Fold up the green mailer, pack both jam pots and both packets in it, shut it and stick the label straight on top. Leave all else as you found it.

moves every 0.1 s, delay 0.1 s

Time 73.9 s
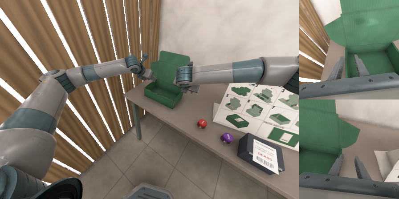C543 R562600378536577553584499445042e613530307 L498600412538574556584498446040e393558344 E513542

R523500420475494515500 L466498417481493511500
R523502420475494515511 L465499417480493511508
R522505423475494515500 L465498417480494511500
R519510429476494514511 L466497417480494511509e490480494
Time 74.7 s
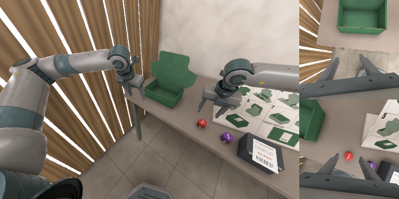C542 R574607337508598516590500456078e640534282 L475597360511596524592499460078e384545339 E513542

L490499477
L496499489497499502500
hold
hold
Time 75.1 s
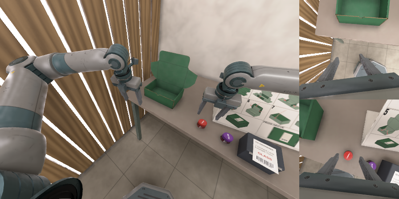C542 R574607337508599515590500456078e641535281 L473597354508598520592500461078e384544339 E513542

L500500499
hold
hold
R499499499 L499500498
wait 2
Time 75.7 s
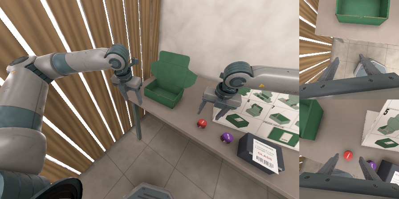C543 R574607337508599515590500456078e640535281 L473597354508598519592500461078e384545339 E513542

hold
R499518499e500507503
R499536499
R499545499
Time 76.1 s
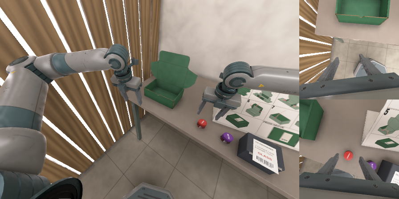C542 R574611337508599515590500456078e640537282 L473598354508598519592500461078e384545339 E513542

R499540499
R499530499
R499521499
R500511499
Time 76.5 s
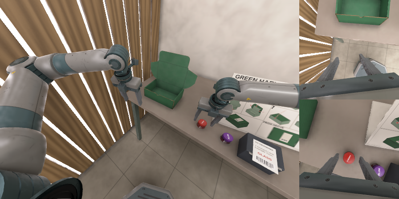C543 R573624336508599515590500456078e640544284 L473598354508598519592500461078e384545339 E513542

R500505499
hold
hold
hold
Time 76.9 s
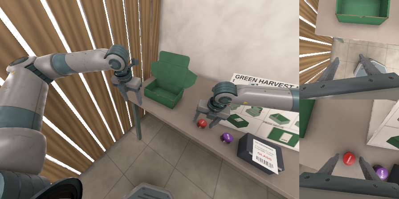C543 R573627337508599515590500456078e640545284 L473598354508598519592500461078e384545339 E513542

R500499499500500500497
R500499499500500500497
R500499499500500500497
R500499499500500500497
R500499499500500500497
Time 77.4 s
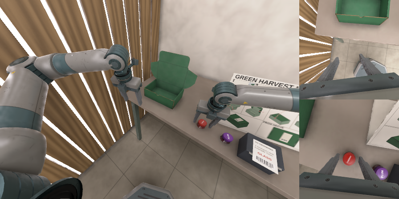C543 R573627336508599515590500456072e640545284 L473598354508598519592500461078e384545339 E513542

R500499499501500500497
R500499499501500500497
R500499499500500500497
R500499499500500500497
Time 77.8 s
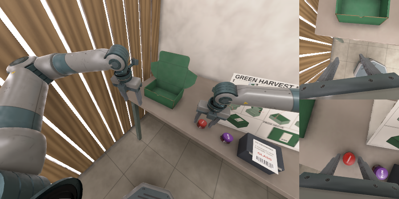C543 R573627336507598516590500456066e640545284 L473598354508598519592500461078e384545339 E513542

R500499499500500500497
R500499499500500500497
R500499499500500500497
R500499499500500500497
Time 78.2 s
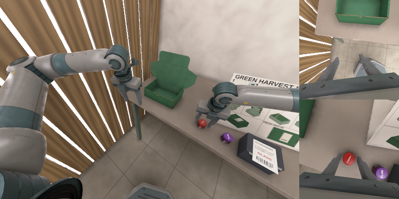C543 R573627336507598516590500456060e640545284 L473598354508598519592500461078e384545339 E513542

R500499500500500500497
R500499499500500500497
R500499499500500500497
R499499499500500500497
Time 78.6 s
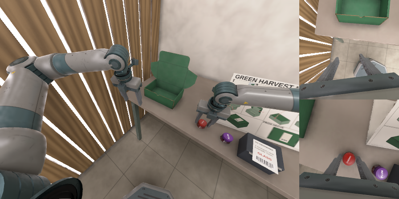C543 R573627336507599515590500456054e640545284 L473598354508598519592500461078e384545339 E513542

R500499499500500500497
R500499499500500500497
R500499499500500500497
R500499499500500500497
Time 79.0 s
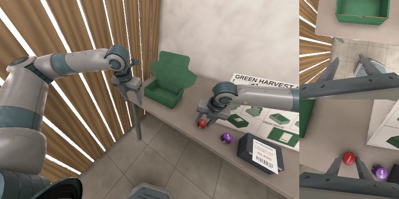C543 R573627336507599515590500456048e640545284 L473598354508598519592500461078e384545339 E513542

R500499499500500500497
R500499499500500500497
R500499499501500500497
hold
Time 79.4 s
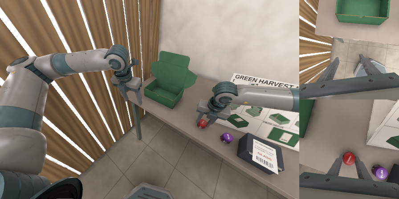C543 R573626336507599515590500456045e641545284 L473598354508598519592500461078e384545339 E513542

R499499499500500500497
R499499499500500500497
R499499499500500500497
R500499499500500500497
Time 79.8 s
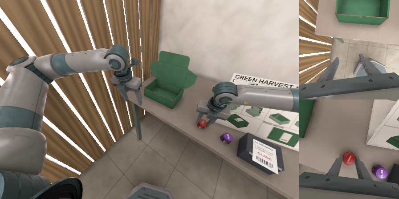C543 R573626336507599516590500456045e640545284 L473598354508598519592500461078e384545339 E513542

R500499499500500500497
R500495499500500500497
R500488499500500500497
R500478500500500500497
R500468499500500500497e497480499
R499459499500500500497
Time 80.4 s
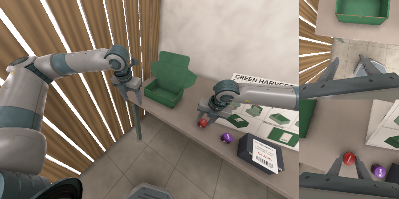C543 R573622336507599515590500456045e640542283 L473598354508598519592500461078e384545339 E513542

R500453499500500499497
R500459499500500500497
R500475499500500500497
R500489499500500500497
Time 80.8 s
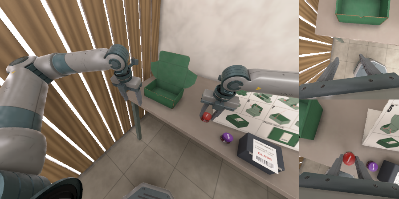C542 R573607336508599515590500456045e640534281 L473598354508598519592500461078e384545339 E513542

R500498499500500500497
R500499500500500500497
R499499499500500500497
R498493501500500500497
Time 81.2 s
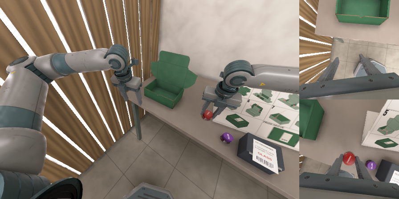C543 R573606336507599515590500456045e640534281 L473598354508598519592500461078e384545339 E513542

R496482504501500500497
R489475516501501500497
R478475534500503500497
R467481552500504499497e458487544
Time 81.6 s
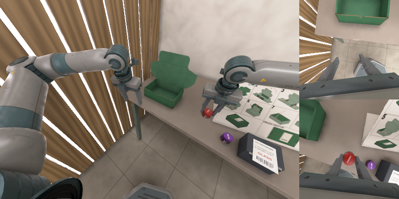C542 R571601340507598516589500455045e636530286 L473598354508598519592500461078e384545339 E513542

R460490563500505499497e448491551 L499500500
R457495567501505500497e443496551
R456498568501505500497e439501549
R456499568501504500497e436505546
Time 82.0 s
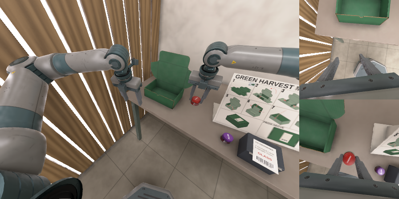C543 R558597361509599514587500450045e617528303 L473598354508598519592500461078e384545339 E513542

R456499568501504500500e432508543
R457499568502504500500e428508539
R458499567502505500500
R461502563502504500500
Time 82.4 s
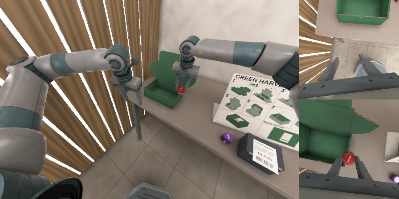C543 R542597386509599513584499445045e592530317 L473598353508598519592500461078e384545339 E513542

R466509555502504500500
R471516548502504499500
R478530538
R485549526
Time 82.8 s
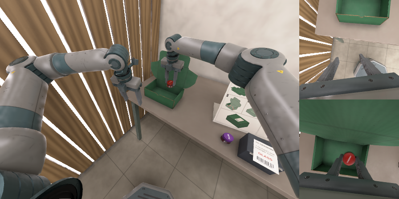C543 R530601405510599513581500441045e567537325 L473598353508598519592500461078e384544339 E513542

R492558514
R498555506
R501541501
R501527499
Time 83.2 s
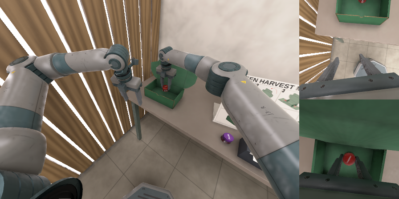C543 R527620411511598514580499441045e561548326 L473598353508598519592500461078e384544338 E513542

R501515497
R500506498500500500510
R501501498
hold
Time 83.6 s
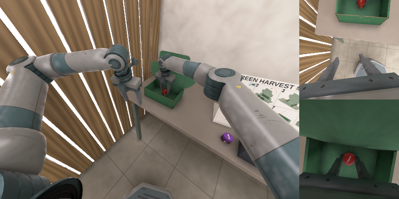C543 R527625411511598514580500441055e561551326 L473598353508598519592500461078e384544339 E513542

hold
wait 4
R502499498
R502499497
hold
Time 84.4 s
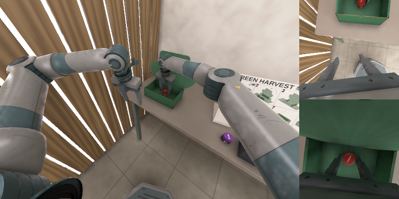C543 R527625411511598514580499441055e561551326 L473598353508598519592500461078e384544339 E513542

R501498498
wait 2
R501497498
R501486498
R501471497
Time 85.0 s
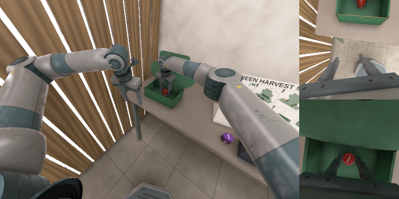C543 R527625410511598514580499441055e561550326 L473598353508598519592500461078e384545339 E513542

R503449494
R508437488500499501500
R518443475499495501500
R528458462498490501500
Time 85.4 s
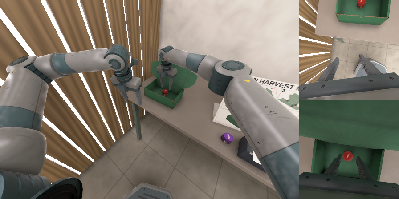C543 R529608408510598514581500441055e569539325 L473598353508598519592500461078e385544338 E513542

R537475450497486501503
R544487441496483501500
R548496434496482501500
R550500430496482501500
